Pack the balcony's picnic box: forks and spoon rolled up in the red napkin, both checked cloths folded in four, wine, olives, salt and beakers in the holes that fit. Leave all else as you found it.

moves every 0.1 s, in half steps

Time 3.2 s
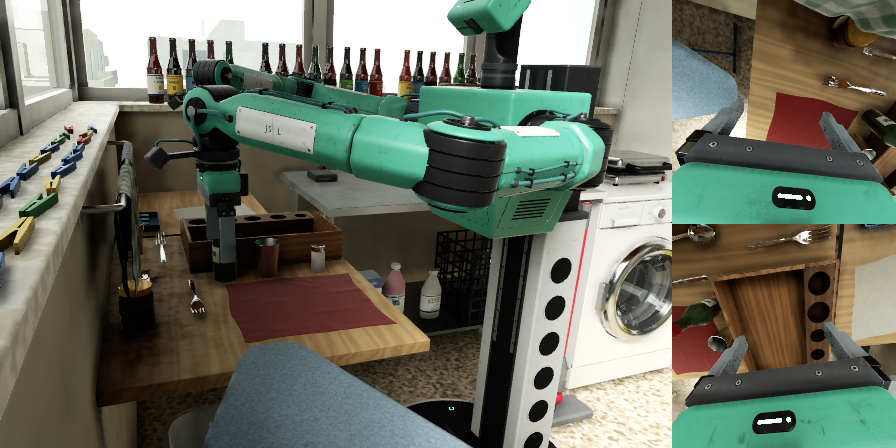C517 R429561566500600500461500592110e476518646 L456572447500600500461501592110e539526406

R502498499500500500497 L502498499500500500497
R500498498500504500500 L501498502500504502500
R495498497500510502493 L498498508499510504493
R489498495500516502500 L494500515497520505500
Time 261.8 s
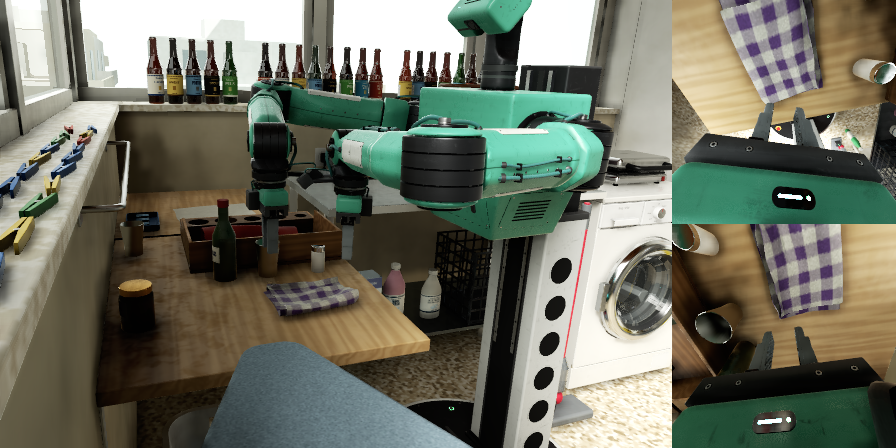C517 R470589499500600500534500406030e460520591 L510591498500600500510500600030e535527410

R507486497 L528496459500536500500
R507488496500500500503 L530496460498536500500
R507490496 L527496461498536500500
R509492498 L527498463500536500500
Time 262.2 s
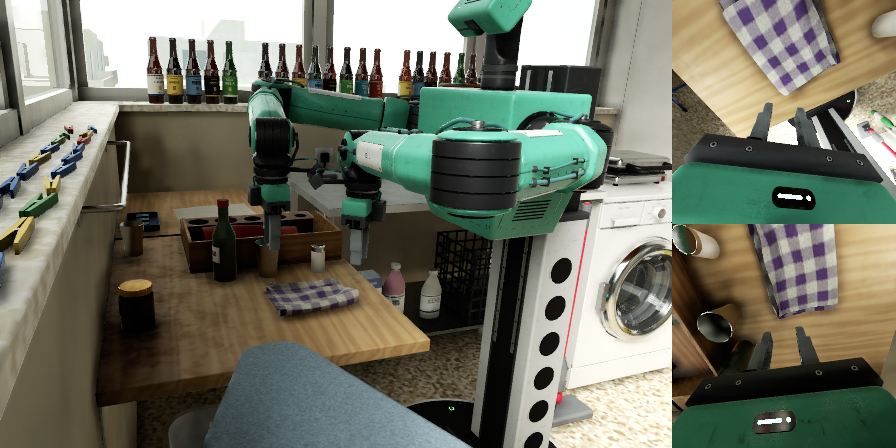C517 R472587498501600500534500406033e460519590 L515591489500600500535500594033e543527403

R508494500 L521498470500530500500
L517498479500520500500
R504498501 L509498490498510500500
hold
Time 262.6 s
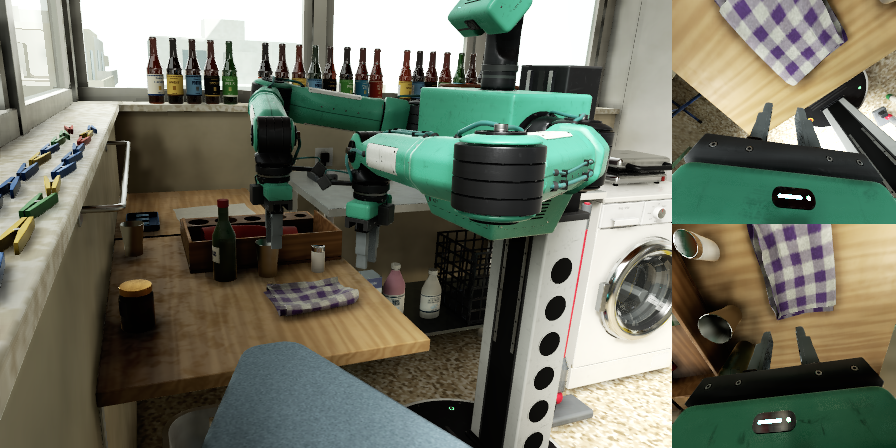C517 R473587498500600500534500406033e460519590 L518591485500600500547500588033e549528398

hold
hold
L501498502500500500500
hold
hold
R502498500
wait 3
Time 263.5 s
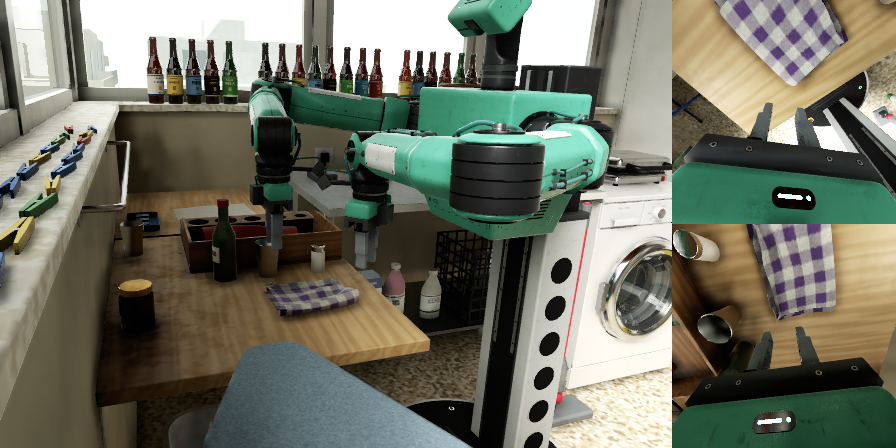C517 R473587498501600500534500406033e460519590 L518591485500600500547500588033e549528399

R507498504498492501500 L505500497502504500500
R511500507496484501500 L508500494501510502500
R516500510492474500500 L509500490503514503500e523496483
R522502513490468500500 L509498488503518503500e525498481
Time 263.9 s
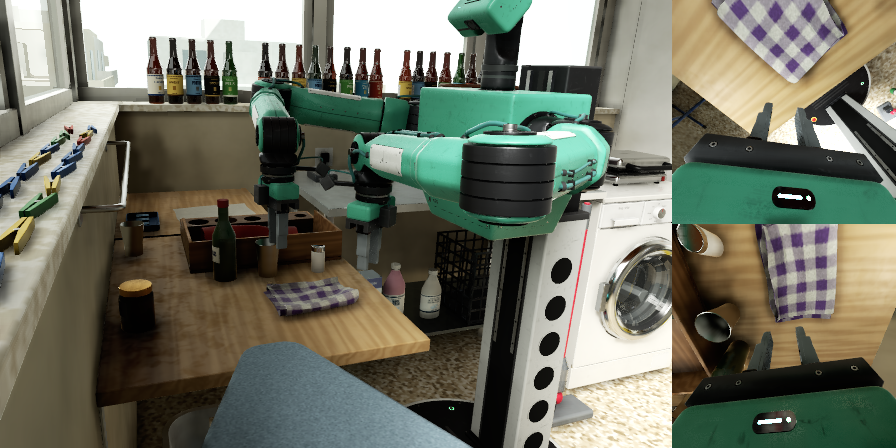C517 R475587499501600496547496412033e460519592 L519591484499600502553499585033e551527397

R523502516489464502500 L511500488505520505500
R524504514489464502500 L511502490505522505503
R524506514489464502500 L508504492505522503500
R525504514490464500500 L505502495505522503500
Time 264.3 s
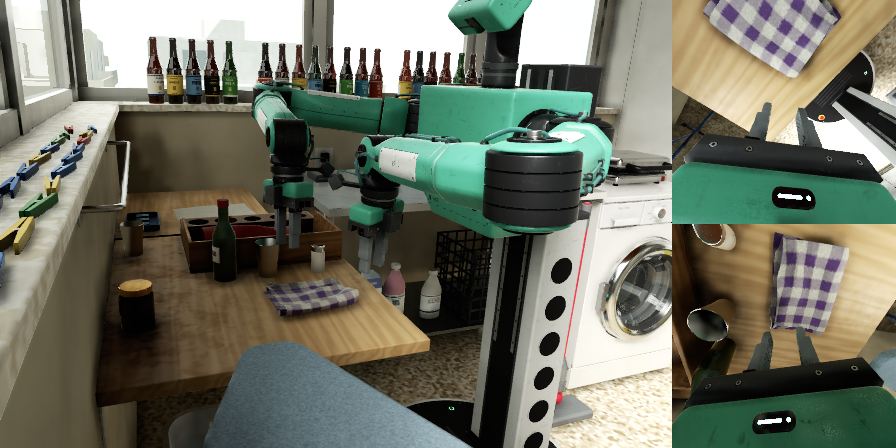C517 R480588502502599488568491427033e460521598 L520591481497600506566497575036e557529393

R525504514490464500500 L505502497503520505500
R528506513489462502500 L502502499503520505500
R526508512489464504500 L501502502503518505500
R526508510488464506500 L499504504501516504500
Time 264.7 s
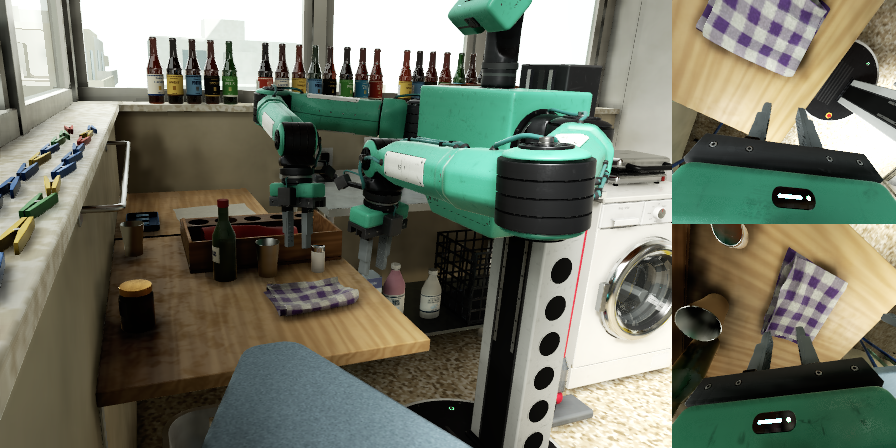C517 R485590505504598482585487449033e460525604 L521592481494599509576498565036e560530391

R526508510488464507500 L497504505499516504500
R528510511488464507500 L494506507499516504500
R528512511488466507500 L494508509501514504500
R528512511488466509500 L495510511501514504500
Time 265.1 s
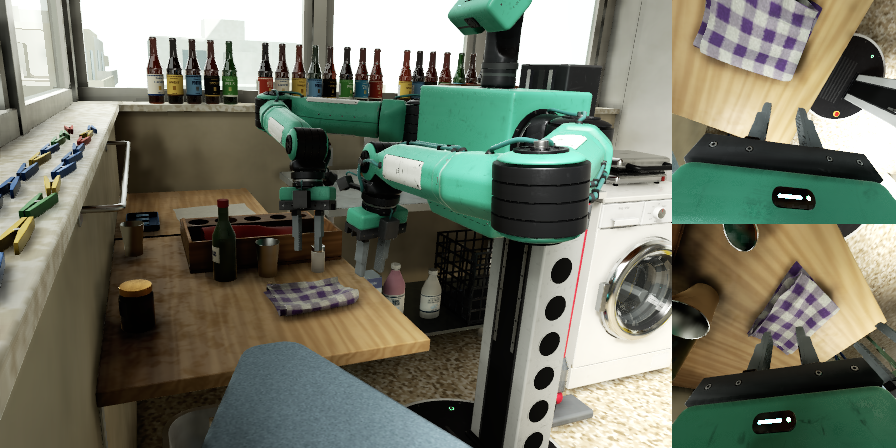C517 R491592507505596474596488473033e461528608 L519594483492599510583500556036e559531392

R528512511489464510500 L493510513499516504500
R530514511490464508500 L492512515499516504500
R530518511488466507500e504514519 L490512516499516504500
R530520511488466507500e504512519 L490514516501514504500e485506511
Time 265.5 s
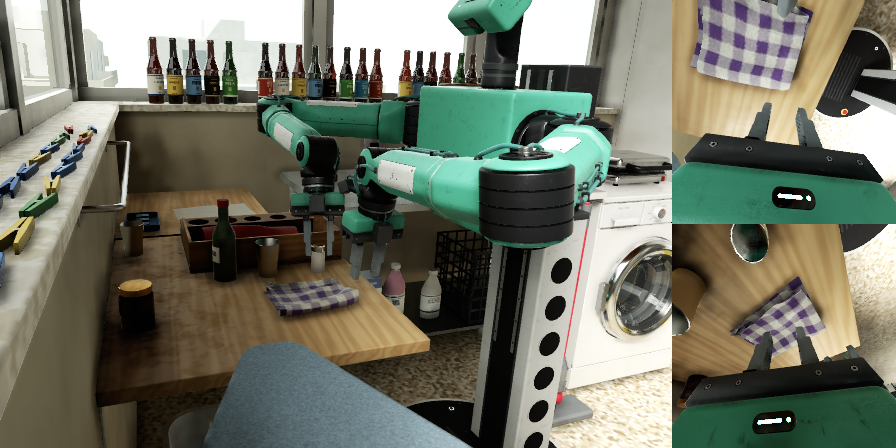C517 R497596509506594467600493500033e461531612 L517597485491599511589503546036e556533393

R530520511490466508500 L490516516499514504500
R531520509489466510500 L490518518499514504500
R533528510491468510500 L489526522500512502500
R531528507491470510500 L488528524500510502500
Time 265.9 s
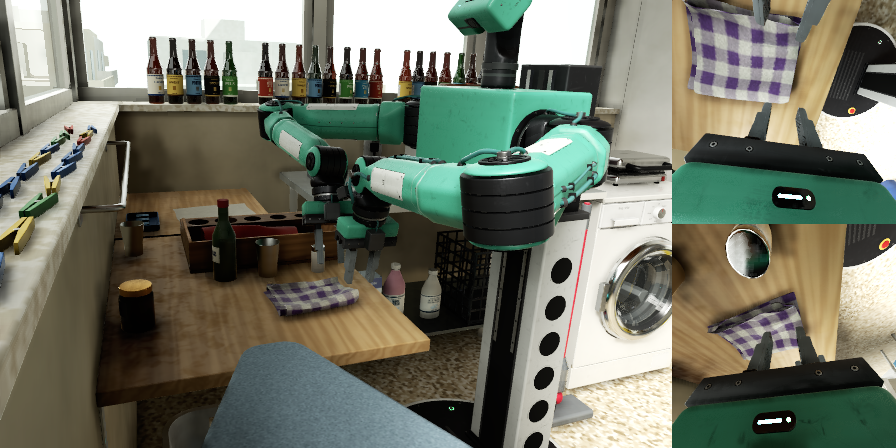C517 R503601511508592462597501524033e462534615 L515602490490599511593505538036e552535396

R526526504494476509500 L491524522500508502500
R522520503494482507500 L494518517500506502500
L498510510
R506502501
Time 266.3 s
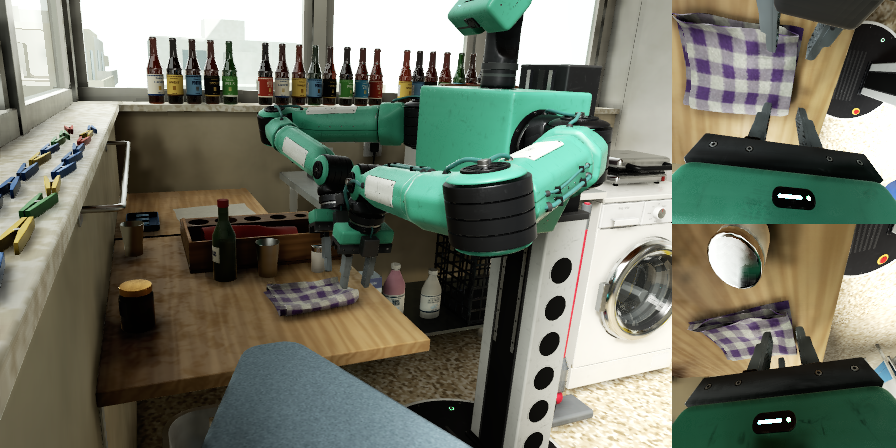C517 R506604511509591460594506534033e462538615 L513605492490599511594506534036e548538399

R502498500500500500500
hold
hold
hold
L502498499
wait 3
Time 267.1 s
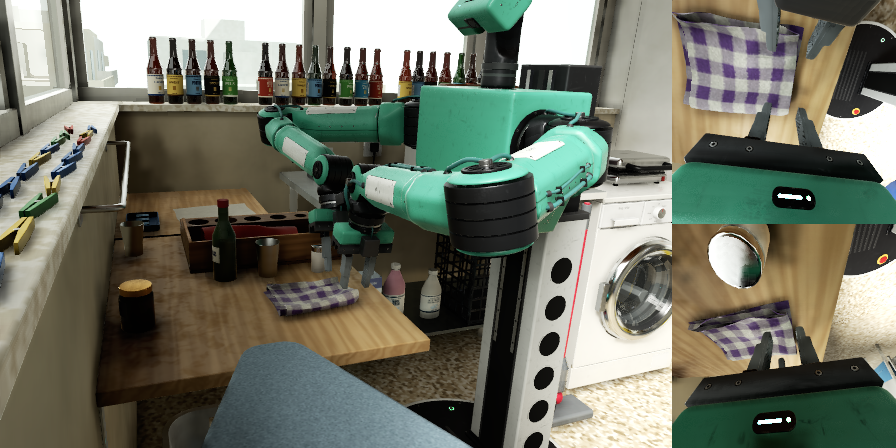C517 R506604511509591460594505534033e462538615 L513605492490599511594506534036e548538399

R501512502 L500510502
R499524504 L497522503
R499530504 L497528503
R500528502 L500528502
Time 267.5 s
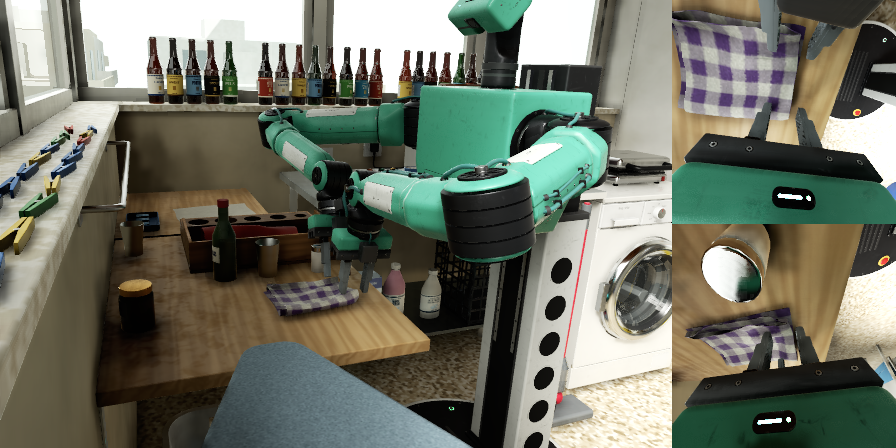C517 R506608512509591460594505534033e462540616 L512609493490599511594506534036e548540400

R504524501 L502524500
R504516501e501508496 L502518500
R502510500e499498496 L502510500
R502506500e499498498 L502506500
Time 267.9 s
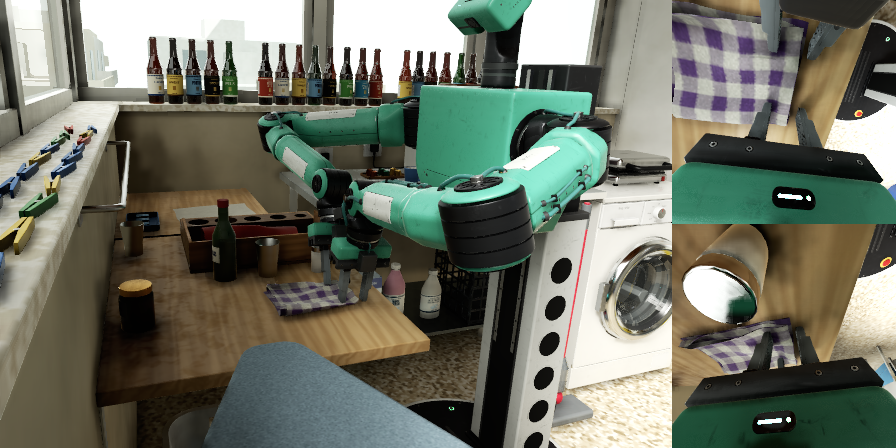C517 R506612512509591460594506534033e462542615 L513613493490599511594506534036e548543400

Re500506498
R500504500500500500496 L500502500500500500496
hold
R498504500500500500495 L498502500500500500495
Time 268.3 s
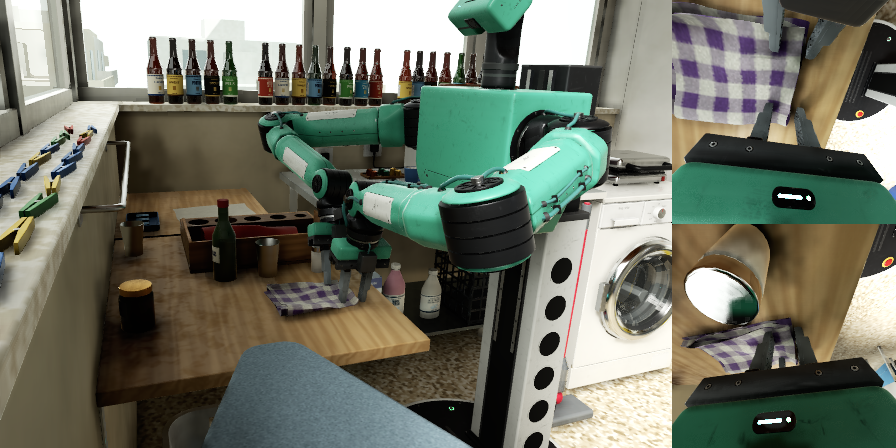C517 R506612512508591460594506534030e462542616 L512613492489599511594506534032e548543400

R498504500500500500495 L496502499500500500495
R499504498502500500495 L496502499500500500495
R497504497502500500495 L497502497500500500495
R496504499500500500495 L497502497500500502495
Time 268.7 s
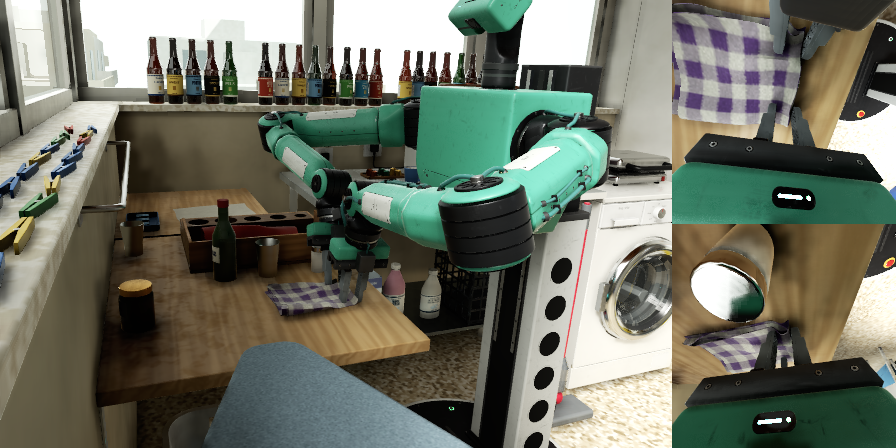C517 R505612511508591460594507534020e462542615 L511613492489599511594507534022e548543400

R496504499500500500495 L496502499500500502495
R496504499500500500495 L496502499500500500495
R496504499500500500495 L494502499500500500495
R496504499500500500496 L495502497500500500495
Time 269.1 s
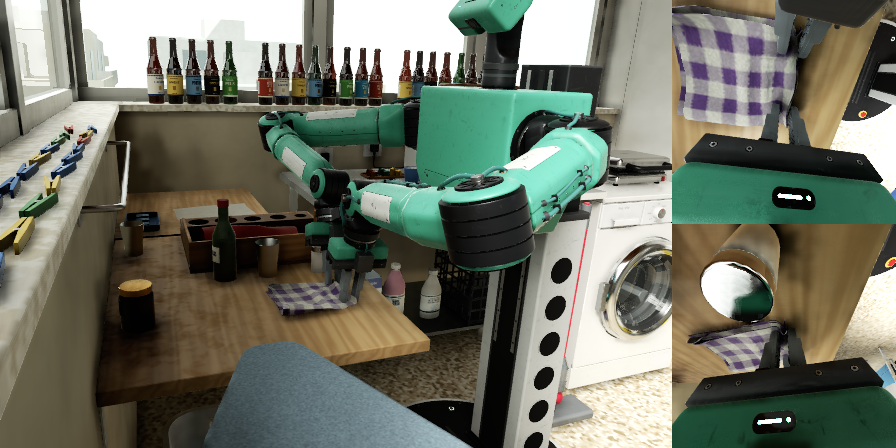C517 R504612511508591459594508534012e462542616 L510613492488599510594508534014e548543400

R494506499502500500497 L495502497500500500496
R494504499502500500497 L495502497500500500497
R496504499 L494502499500500502497
R496506499500502502497 L496502499
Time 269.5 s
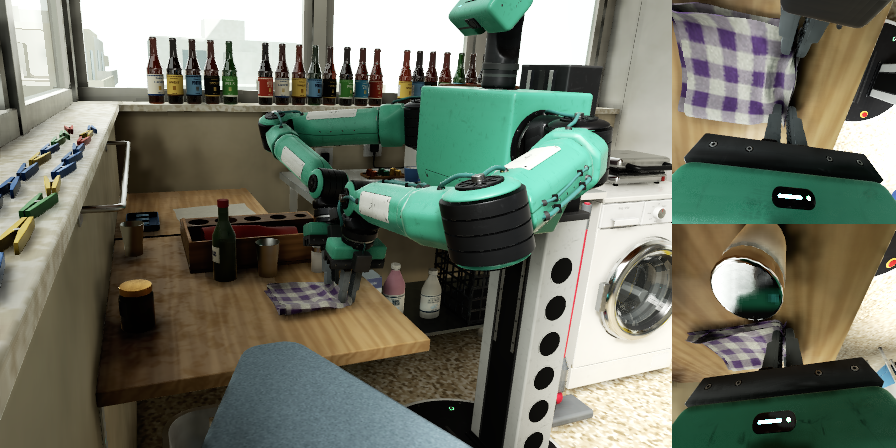C517 R503612510507591459593508535006e462542616 L509613491488599510594508534008e548542400

L498502500500500500497
R500506500502500500503
R500506500502500500497
hold
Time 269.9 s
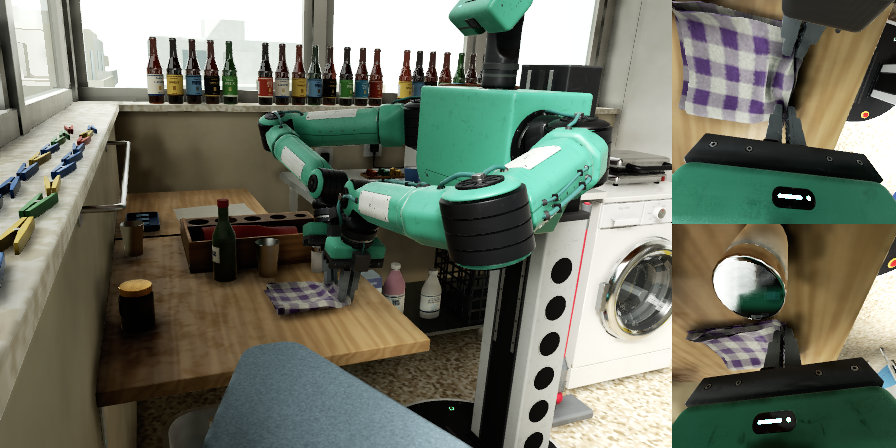C517 R503612510506591459594509534002e462542615 L509612491487599510594509534006e548542400

hold
hold
hold
R500506502500500500504
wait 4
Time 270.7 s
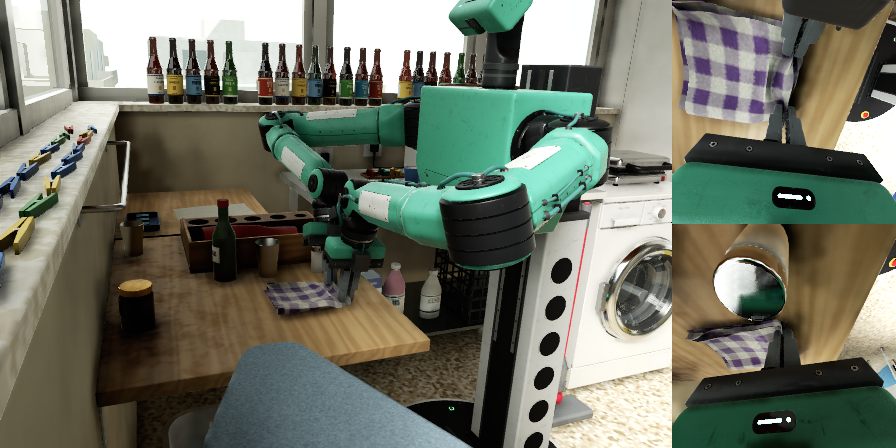C517 R503612510506591459594509534002e462542616 L509612491487599510594509534006e548542400

R500500500 L500500500
R500494500 L500494500
R500488500 L500488500e498486500
R501482502 L502484500
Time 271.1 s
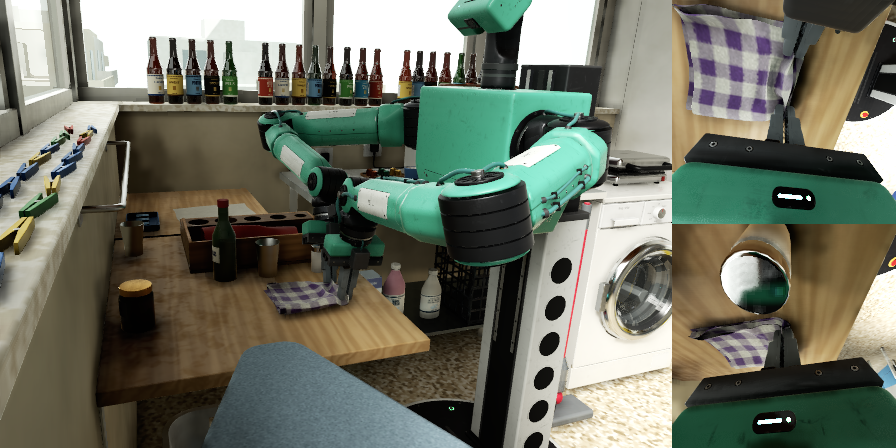C517 R502610510506591459594509534002e462541616 L508611491487599510594508534004e548541400

R503478503 L504480501
R504480501 L504480501
R502486500 L502486499500500500497
hold
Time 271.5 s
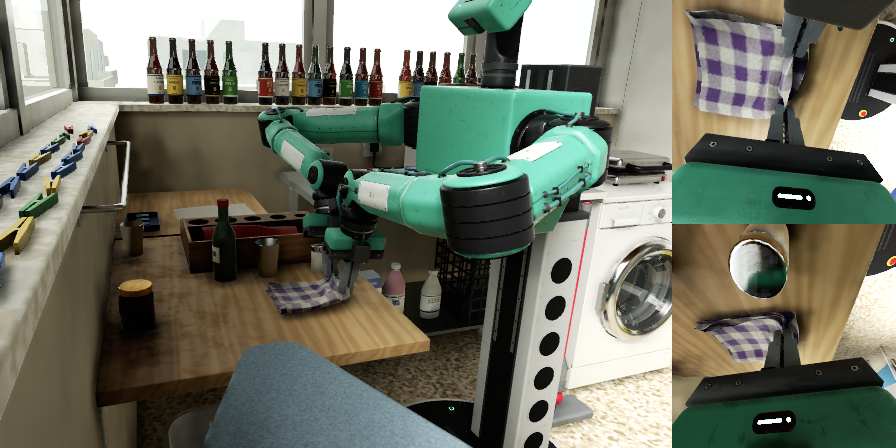C517 R502607510506591459594509534002e462539616 L509608491488599510594508534003e547539400

L502498500
L502498500500498502504
hold
R502500500 L502500500500500500500
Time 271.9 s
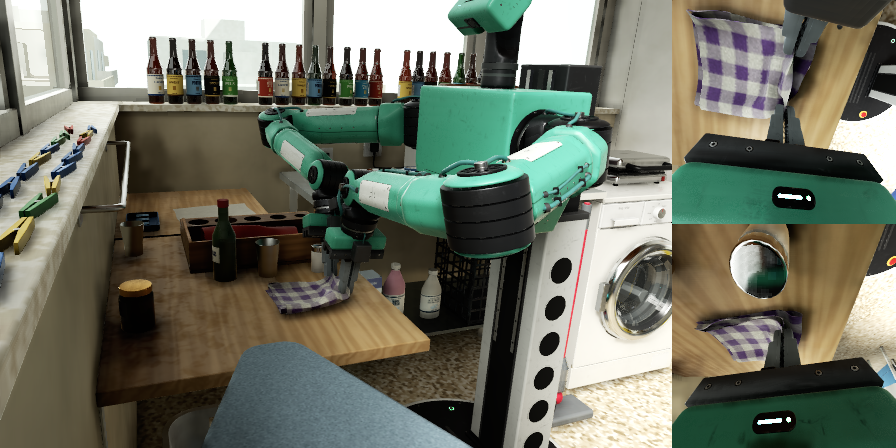C517 R502607510506591459594509534002e462539616 L509608491487599510594509534004e548539399

hold
hold
L502498500
R502498500500500500510
R506498501502500500505 L502498500503500503500
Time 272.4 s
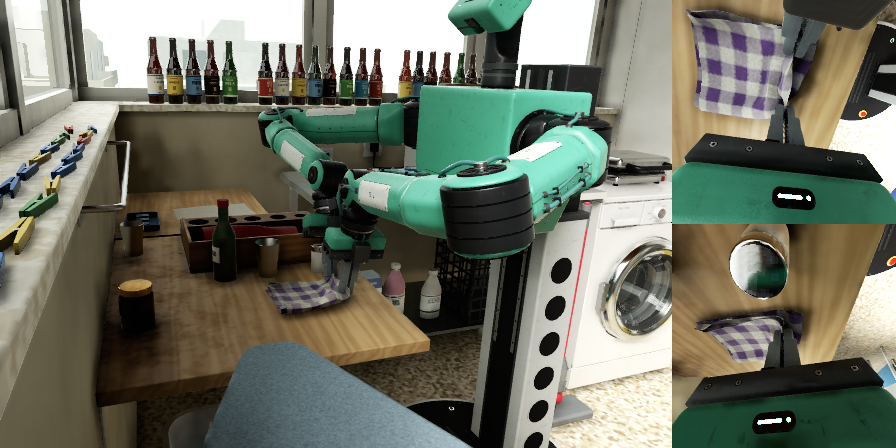C517 R502607510506591459594509534008e462539616 L509608491487599510594508534004e548539400

R508496502502500500509 L502500499507500504500
R514494503504500501500 L502500499511500505500
R516494504504500501514e497490485 L502500499513502505500
R516496504505500503500 L502500500515502506500
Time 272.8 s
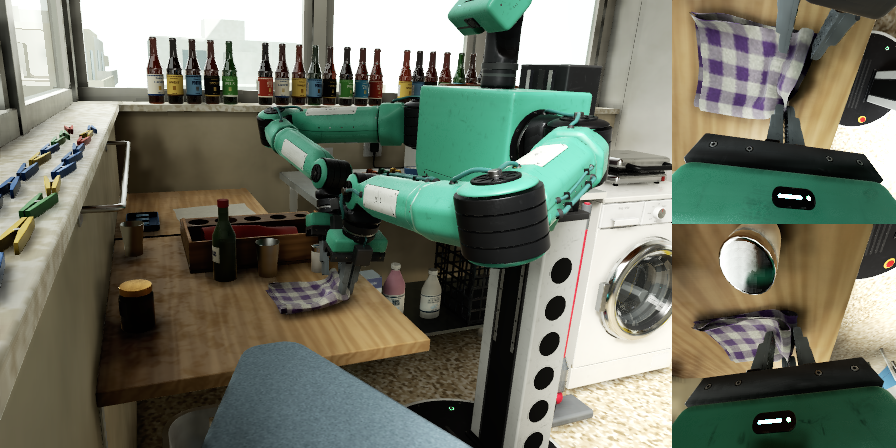C517 R504606511506592461594508534029e462538614 L509608491485597517594509534004e552541396

R514498503505502503505 L502500500517502506500
R510500502506508501500 L501500502513500505500
R504502501508516502500 L502502500509500504500
R502504500512522503500 L500502502505500503500
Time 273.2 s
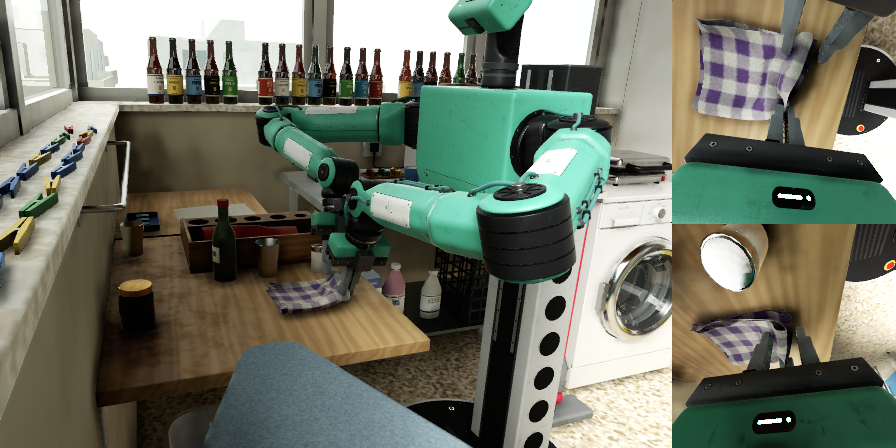C517 R506607511502594465595508529034e461537610 L509608491482595527594509534004e558543393

R502506500512524503504 L500500500506500501500
R502506500510522502500 L502500500
R502506500508516502500
R504512501504508501500
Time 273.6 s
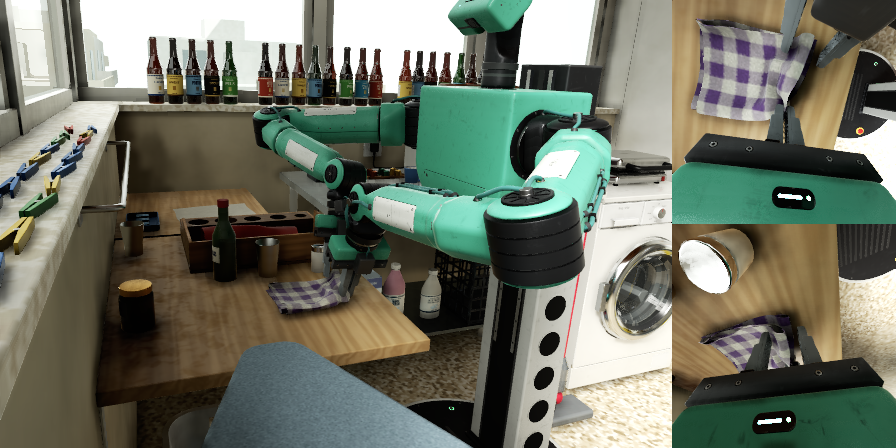C517 R506608511496596473598508515038e460538604 L509609491481594529594508534004e559544392

R501520502
R501522502
R501516502
R502510500e501502494
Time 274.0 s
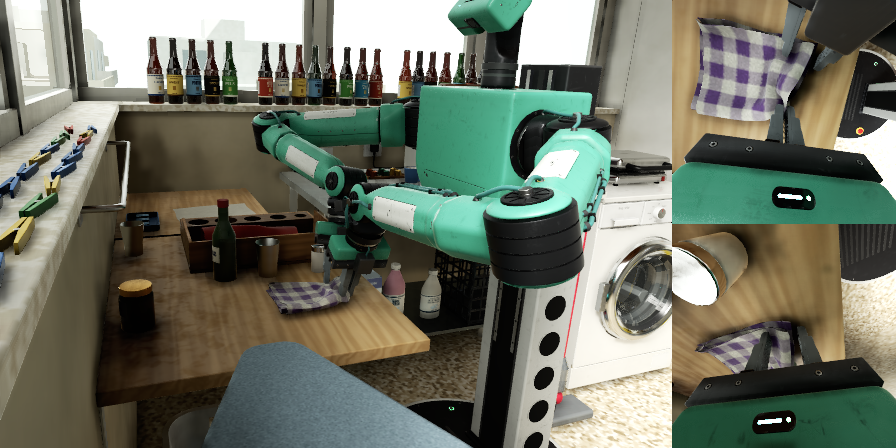C517 R506612511496596473599508514038e460541603 L509609491481594529594508534004e559544392

R502506500
hold
R500504500500502500495
R498504500
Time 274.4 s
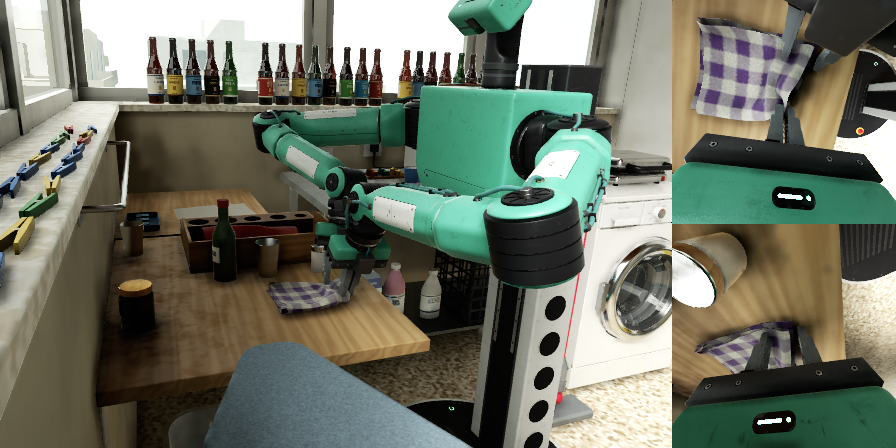C517 R506613511496596473599508514033e460540603 L509609491481594529594508534004e559544392

R496504499500500502495
R496504501
R496502501500500502495
R494502501
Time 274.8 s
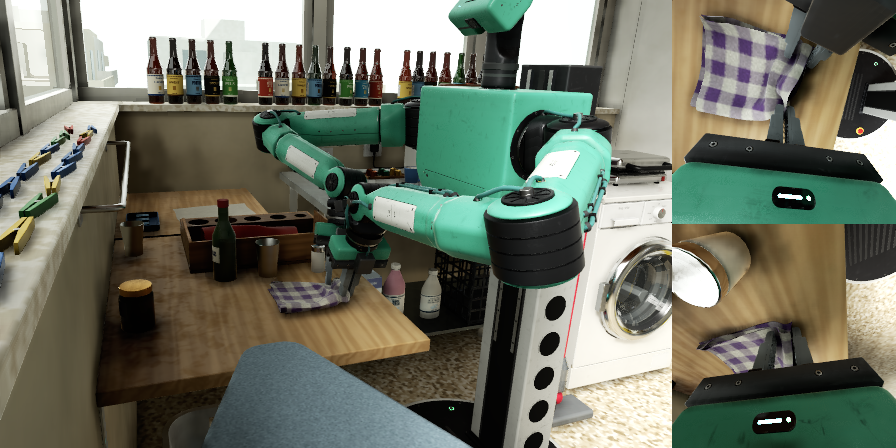C517 R505612511494596473599510514023e460540603 L509609491481594529594508534004e559544392

R494504501500500500495
R494502501
R496502501500500500495
R494504499500500502500
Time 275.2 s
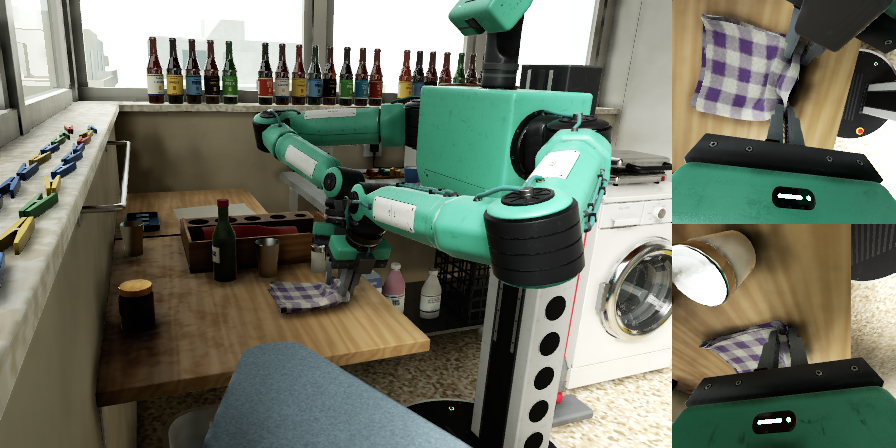C517 R504612511494596473599510514015e460540604 L509609491481594529594508534004e559544392

R494502501501500502495
R494502501
R494504501500500502496
R494502501
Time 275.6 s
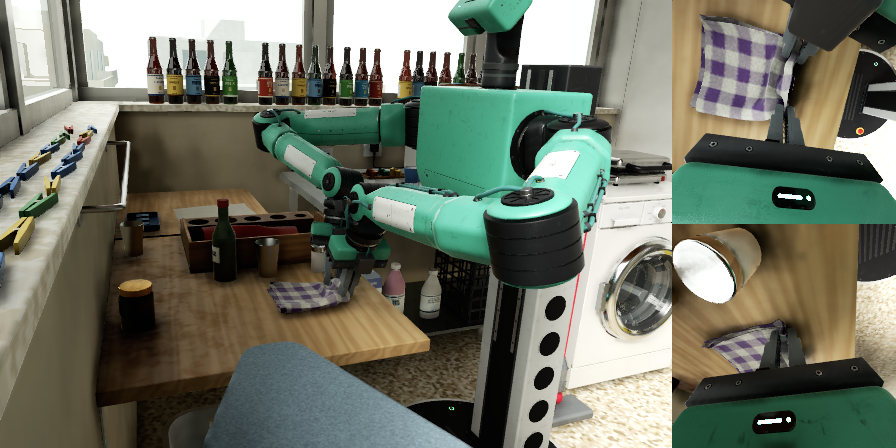C517 R503612511493596473598512514011e460540603 L509609491481594529594508534004e559544392

R496502501500500500497
R496502501
R498502501500500500497
hold
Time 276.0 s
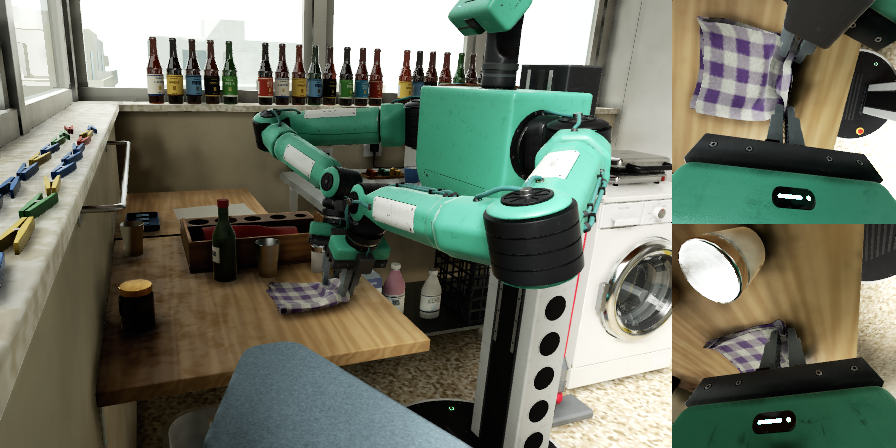C517 R502612511493596473598512514011e460540604 L509609491481594529594508534004e559544392

R500502502500502502497
hold
R500502502502500500500
hold
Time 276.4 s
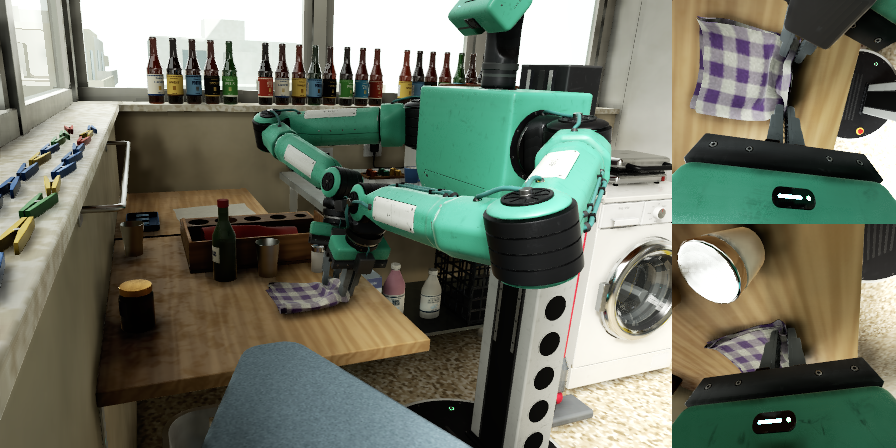C517 R502612511492596473598512514011e460540604 L509609491481594529594508534004e559544392

hold
hold
R501502502498500500490 L502498500500500502490
R501500502 L502498500498500500500
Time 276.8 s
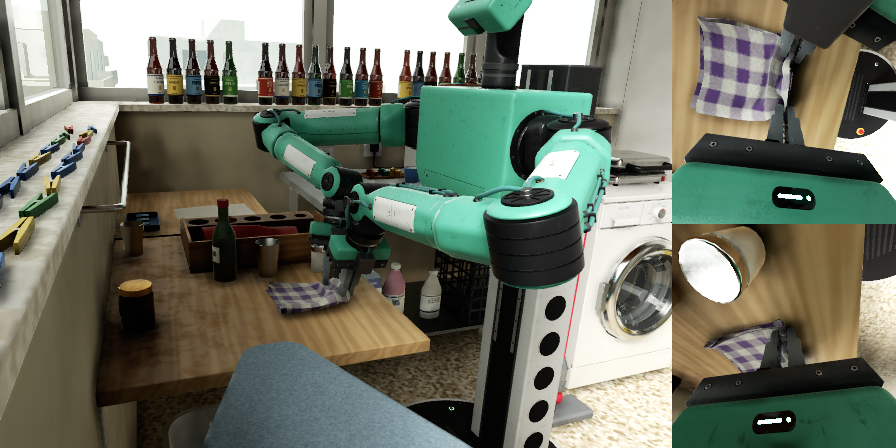C517 R502612511492596472598512514009e460540604 L509609491480594529593509534003e559544392

R501496502 L502498500496500499500
R501492502498500500500 L500496500494500499500
R501488502 L502492500494500499500
R500484502496500501500 L501490502492500498500
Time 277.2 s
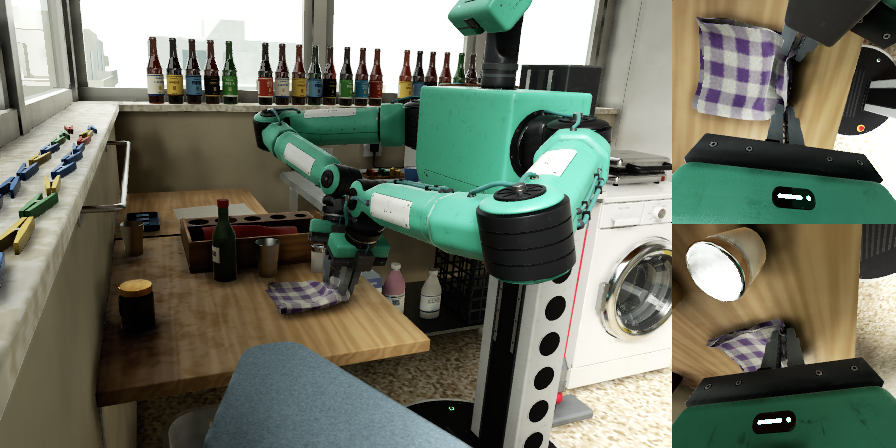C517 R502611511493595471598512514008e460539605 L509608491482595526594509534003e557543393

R500480500496500501500 L502490500492500498500
R500478500496498499500 L502488500492498498500
R500474500494496499500 L500482500490498498500
R500470500494496499500e500478516 L500476500488500497500
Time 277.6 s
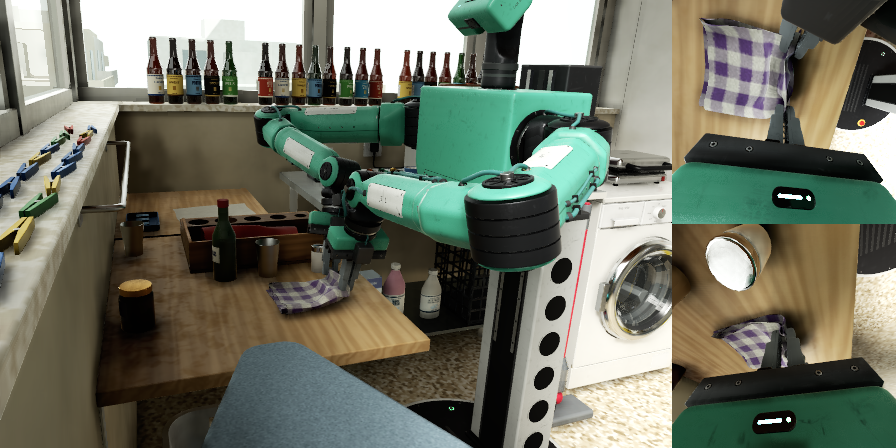C517 R502606511494594467598512515008e461538608 L508605491483597519594509534003e554541395

R498464501494496499500 L498470500488500497500e476470513
R496462499494496501500 L498466500490498498500e478468515
R496466499494498501500 L496468499492498498500e483470512
R500476500496498499500 L500478500492500498500
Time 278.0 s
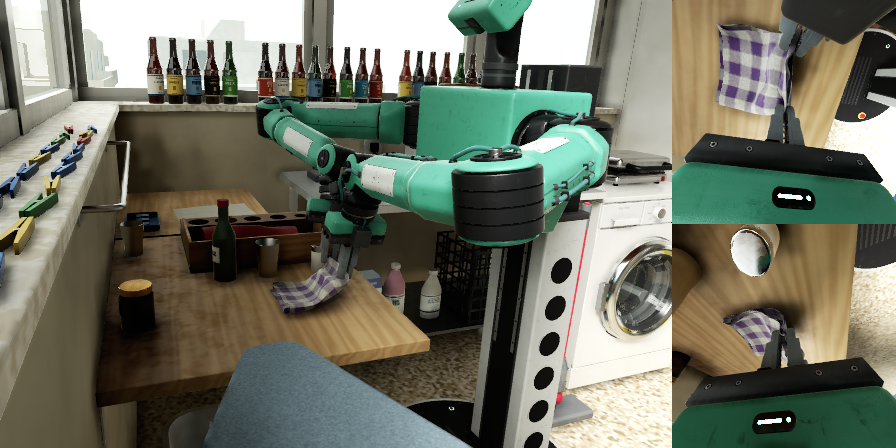C517 R501599510495593463598512517008e461532611 L507599491485598512593510534003e550535398

R500484500 L500486500
hold
hold
hold
R498490500 L498488500
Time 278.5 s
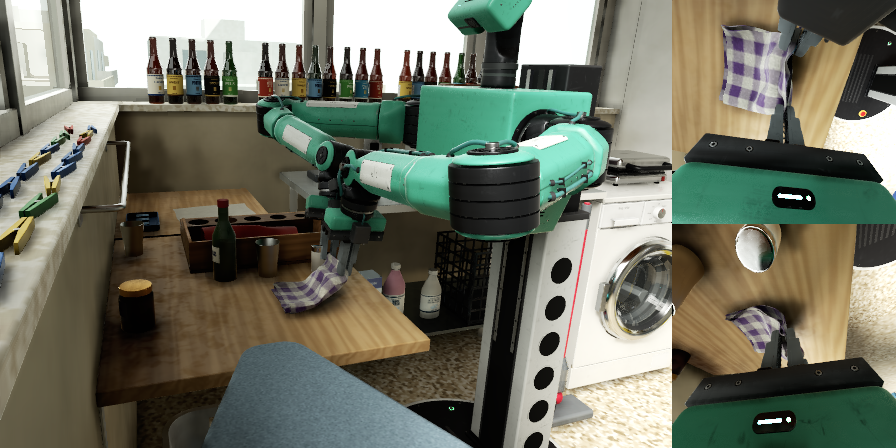C517 R500598510495593463598512517008e461531612 L507598491485598511594510534003e549533398

R495480497500500502500 L494476499500500502500
R489466495 L489462495497500503500
R487456495500500502500 L487450495
R484448496 L487442495497500503500
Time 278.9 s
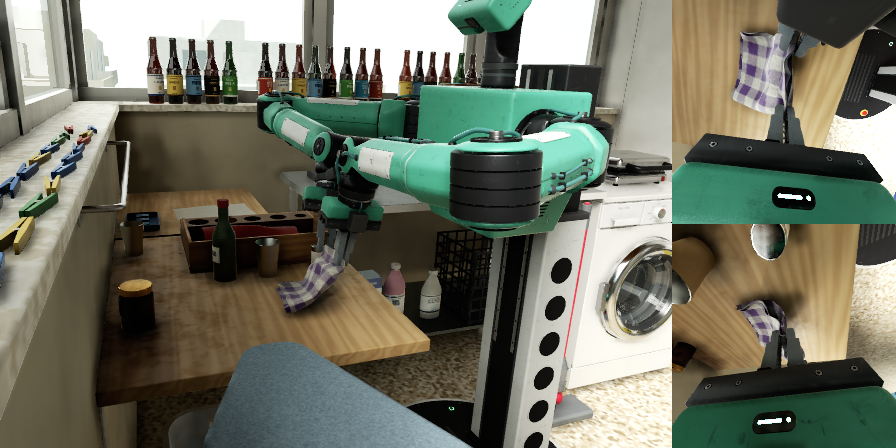C517 R498592509495593463598513517008e461528612 L505591490484598510593512534003e548529399

R486444497500500502500 L487440495497498503500
R488440499499500504500 L488438497497498503500
R487436503 L487434503497500503500
R488430509499500504500 L488430509497500505500e491456514
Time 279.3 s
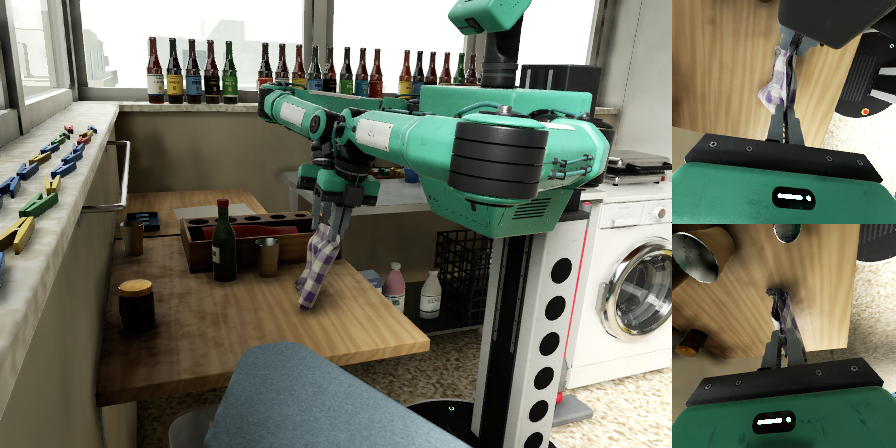C517 R495580509493592463597515517008e462521614 L502578489482598508593515534003e548522399

R486424515499500506500 L486426515e491452514
R485428521499500506500 L485428521499500506500
R483436527499500506500 L484434525499500506500
R482446533499500506500e519472543 L484446533499500506500
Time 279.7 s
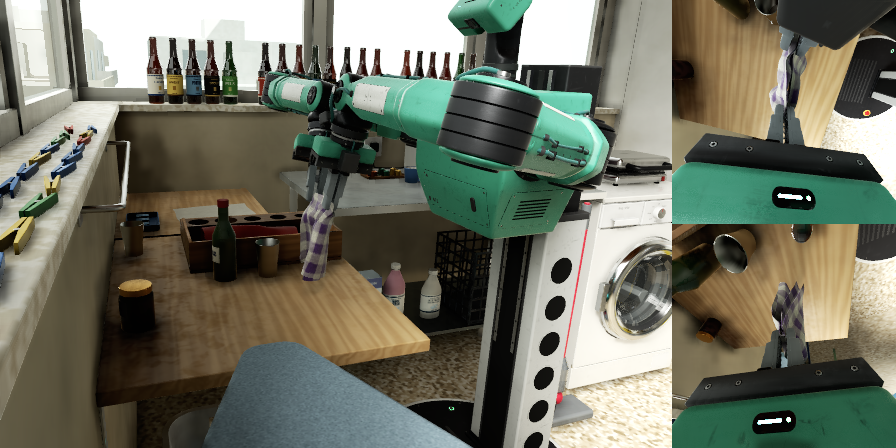C517 R491565513489592461597519517008e465514621 L498564493478597507592518534003e545512403

R482454543501500506500 L480456541499500506500
R478462552501500506500 L478464552497500505500
R474468560499500506500 L476468558497500505500
R477478554499500504500 L479476555499500506500
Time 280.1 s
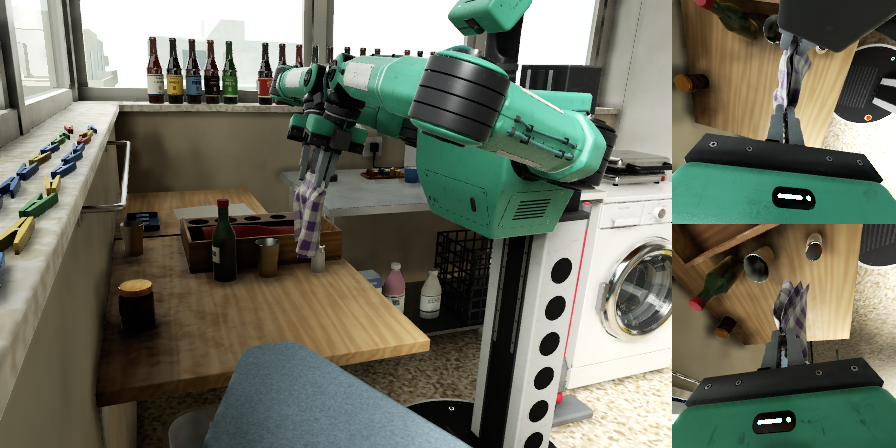C517 R486557523486591461596523517008e470511634 L493556503475597505592522533003e537506413

R484486543 L484484542
R493492521501502502500 L492492519
L499498504500500502500
hold
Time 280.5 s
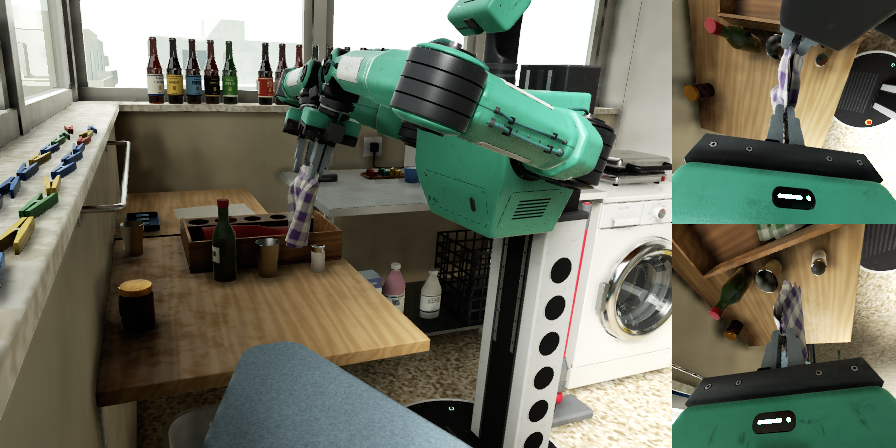C517 R484555529484591461596524517008e473512640 L491554509473596505591524533003e534505418

hold
hold
hold
hold
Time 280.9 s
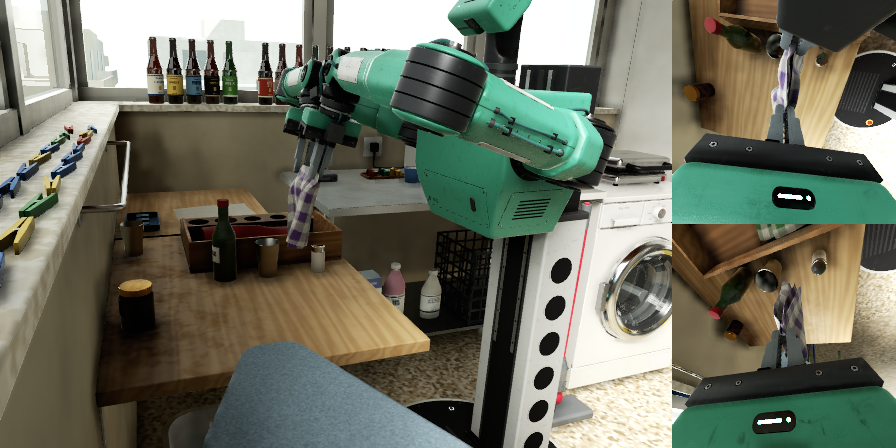C517 R484556529484591461596524517008e473512640 L491554509473596505591524533003e534505418

hold
hold
hold
hold
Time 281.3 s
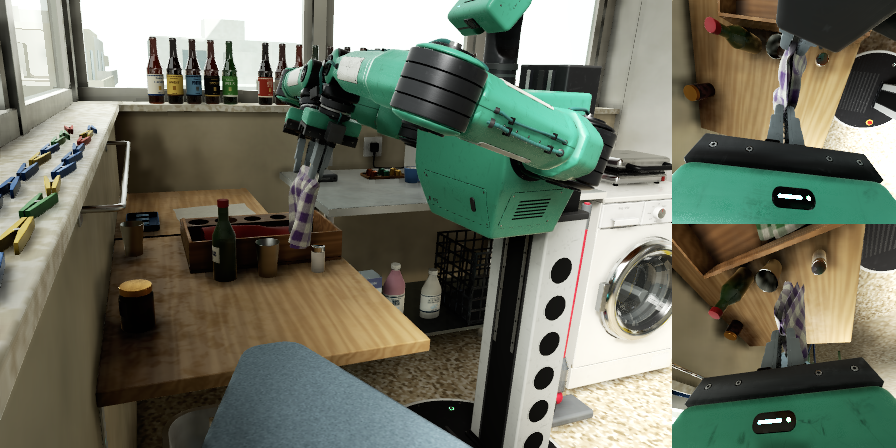C517 R484556529484591461596524517008e473512640 L491554509473596505591524533003e534505418

hold
hold
hold
hold
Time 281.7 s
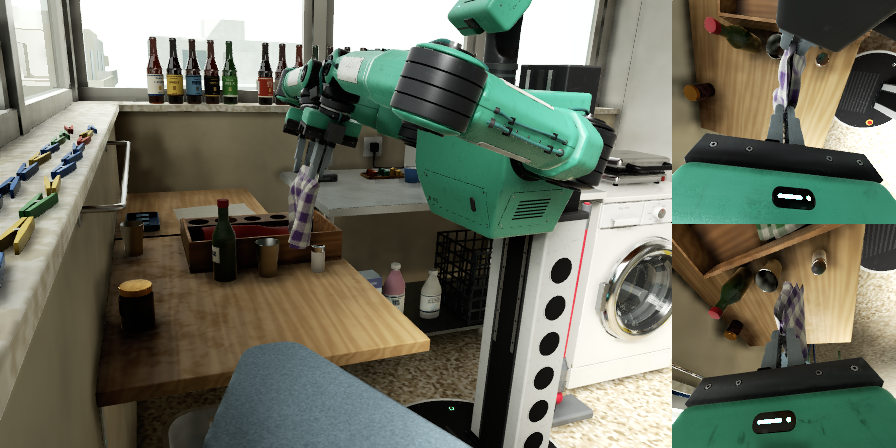C517 R484556529484591461596524517008e473512640 L491554509473596505591524533003e534505418

hold
hold
hold
hold
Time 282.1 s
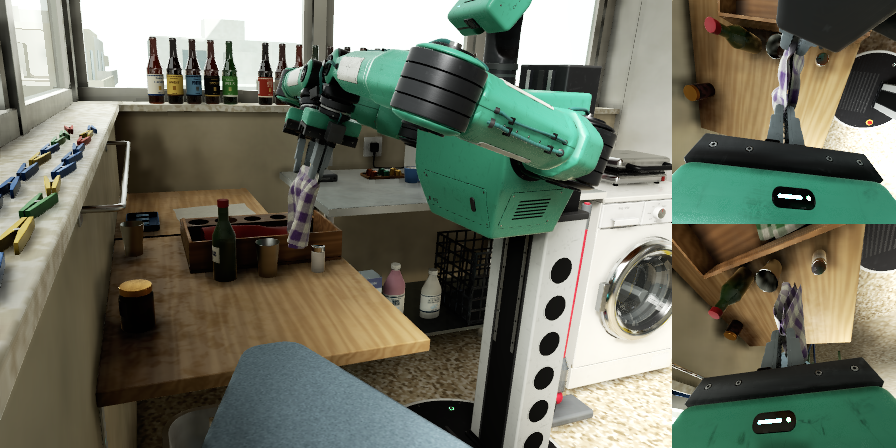C517 R484556529484591461596524517008e473512640 L491554509473596505591524533003e534505418

R494496517498500501500 L494496517
R485492540 L485494538500500502500e478488534
R475490564496498501500 L475490562
R467490579493498503500e561526592 L468490577499500504500
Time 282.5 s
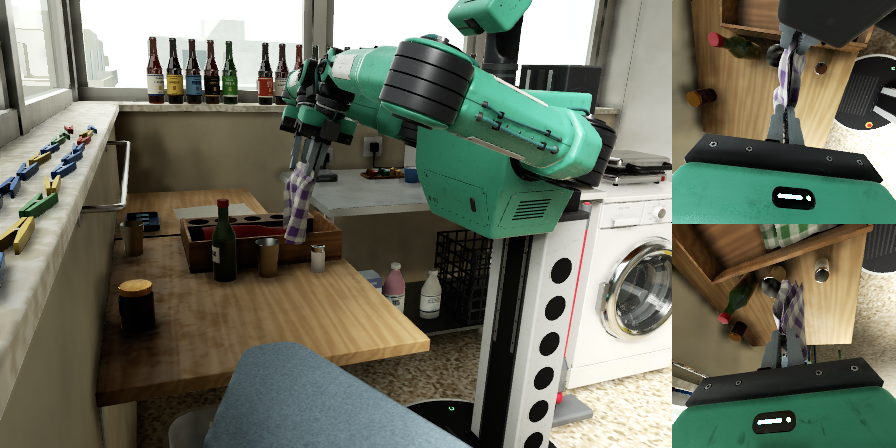C517 R480554535484590459595525517008e478515649 L487553516472596505591525533003e529503425

R464490584493498503500 L465490582499500504500
R463490582493500503500 L463492580499500506500
R456494576495500505500 L456494576498500508500
R446496574496500507500 L446496572498500510500
